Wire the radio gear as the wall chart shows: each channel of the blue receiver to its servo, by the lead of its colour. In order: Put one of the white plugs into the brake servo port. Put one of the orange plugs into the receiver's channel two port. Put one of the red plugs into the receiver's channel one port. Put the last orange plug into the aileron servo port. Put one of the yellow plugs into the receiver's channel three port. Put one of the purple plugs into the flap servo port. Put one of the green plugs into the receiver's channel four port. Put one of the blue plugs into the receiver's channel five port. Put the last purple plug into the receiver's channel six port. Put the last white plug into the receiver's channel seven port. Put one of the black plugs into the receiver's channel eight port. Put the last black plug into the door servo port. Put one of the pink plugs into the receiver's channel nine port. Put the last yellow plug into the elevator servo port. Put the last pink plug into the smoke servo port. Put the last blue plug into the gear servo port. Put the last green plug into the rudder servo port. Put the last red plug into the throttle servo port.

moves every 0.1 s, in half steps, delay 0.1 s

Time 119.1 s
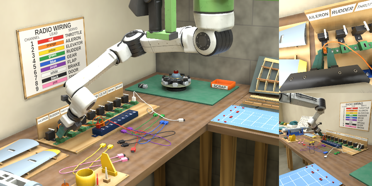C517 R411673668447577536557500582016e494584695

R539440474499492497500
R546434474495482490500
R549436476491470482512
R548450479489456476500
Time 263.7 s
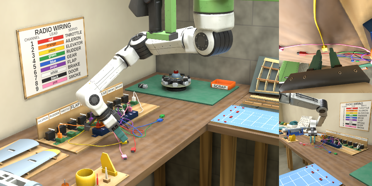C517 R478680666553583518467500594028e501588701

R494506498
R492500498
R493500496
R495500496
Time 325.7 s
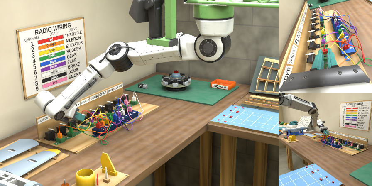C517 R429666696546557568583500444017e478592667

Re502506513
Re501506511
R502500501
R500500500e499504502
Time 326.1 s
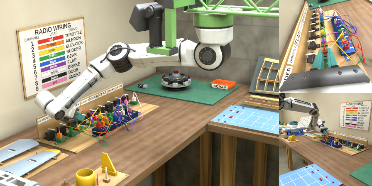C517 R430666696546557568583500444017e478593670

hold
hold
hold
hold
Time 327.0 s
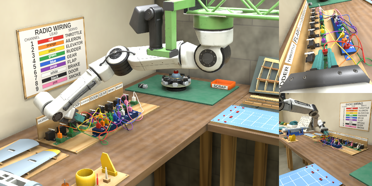C517 R429669696549557566582495443017e477597667

R497514503
R497508503
R497504503501500503500
R497504503505500506500
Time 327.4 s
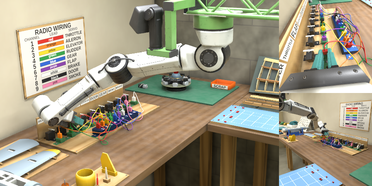C517 R428672697551557564582489444017e476603662

R502506501509500511500
R504508499510500516500
R504510499505498512500
R502514501
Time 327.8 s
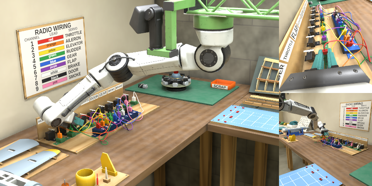C517 R428672697548556567583498444017e477601665

R502518501499500502500
R502518501
R502516501
R502510501
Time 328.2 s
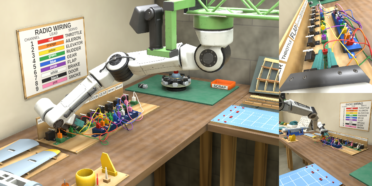C517 R428674697546556569583500444017e477601665

hold
hold
R502504501
R502498501
R502496501
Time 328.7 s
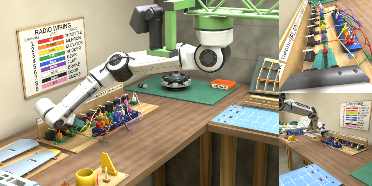C517 R428674697546557568583500444017e477601665

hold
hold
R500496500501502498511
hold
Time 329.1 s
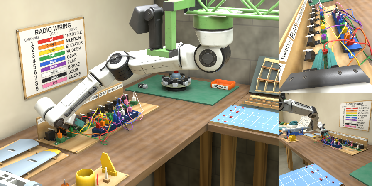C517 R428674697546558568583500444017e478600667

R500496500500500500500
hold
hold
hold
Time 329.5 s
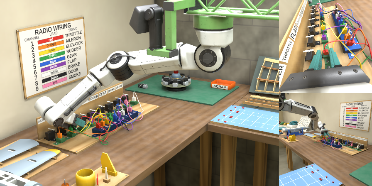C517 R428673697546558568583500444028e477600666

hold
R499490496e495488494
R496478492500498500500
R493456489497490501500
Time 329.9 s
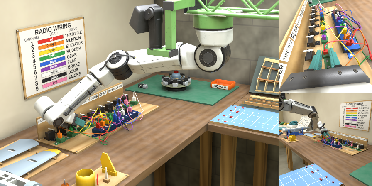C517 R428672696546557568583500444028e477600666

R493436487495482503500
R500424492492472504500
R511428497490462505500e536394572
R524436505488456505500
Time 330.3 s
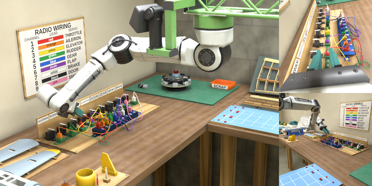C517 R427658694532561572591500459028e479585674

R538448512487452502500
R549460517485446502500e586424594
R561472521481440500500e609448607
R570482524480436498500e633476617
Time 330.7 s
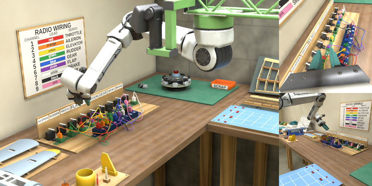C517 R436648697502569572600500497028e494565693

R575488527478432495500e652484610
R578490526479432493500e667496598
R580492527481432492500e673494577
R583494530484432491500e680492556
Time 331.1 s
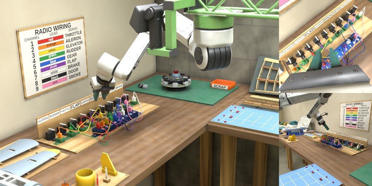C517 R453645702473580554589499546028e525561715

R580492527486440491500e669500536
R572494524488450490500e642492515
R552496520492462491500
R538496514495476494500e566490497
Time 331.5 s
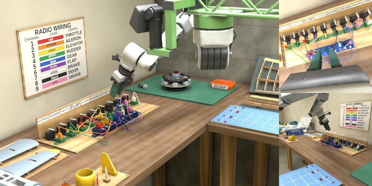C517 R469643707461586532563500578028e560559723

R520498508497488497500e536502499
R508500502498496499500
hold
hold
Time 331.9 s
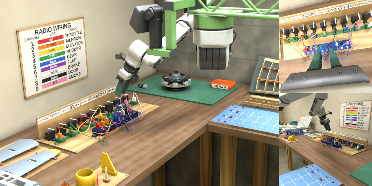C517 R472643709460587527556500583028e569558723

hold
hold
hold
hold
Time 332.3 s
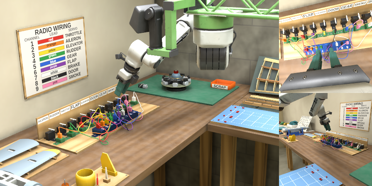C517 R472643709460587527556500583028e569558723

hold
hold
hold
hold
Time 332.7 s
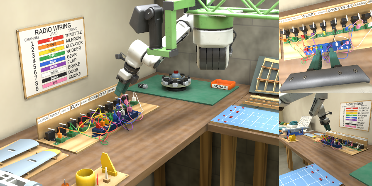C517 R472643709460587527556500583028e569558723

done
